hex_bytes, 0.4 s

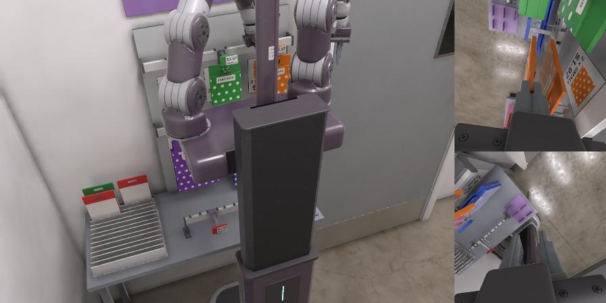R 333 563 1226, 1 100 0, 98 0 -21, 26. L 94 564 1257, 22 97 9, -33 -1 94, 4. Base. Camera 1184, -4 61 79, 100 6 0

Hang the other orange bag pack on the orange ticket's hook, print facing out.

800800800800800800BA68148F9868800800800FFF800800800
